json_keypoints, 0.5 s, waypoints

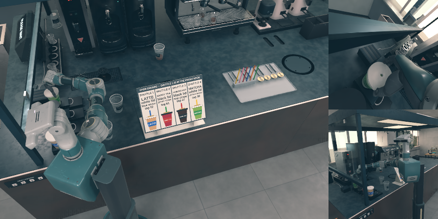R 654 -514 164, 2 0 -100, 86 -51 2, 85, tips 15 -3 124, 24 97 125, 5 96 125, -10 43 56, -22 41 51. Base. Camera -475 382 1438, 22 -60 -77, -94 -34 0
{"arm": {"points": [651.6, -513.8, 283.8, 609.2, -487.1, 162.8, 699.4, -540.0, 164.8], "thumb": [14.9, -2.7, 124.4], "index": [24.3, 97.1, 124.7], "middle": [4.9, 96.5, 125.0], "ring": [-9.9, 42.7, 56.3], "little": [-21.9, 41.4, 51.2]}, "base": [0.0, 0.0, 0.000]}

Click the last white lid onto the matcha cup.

{"arm": {"points": [652.0, -513.8, 275.5, 616.0, -490.9, 154.7, 693.4, -536.2, 156.4], "thumb": [18.9, 53.6, 115.4], "index": [21.8, 66.5, 123.9], "middle": [5.4, 71.2, 122.5], "ring": [-10.0, 42.2, 56.5], "little": [-21.6, 41.5, 51.2]}, "base": [-0.1, 0.0, 0.000]}
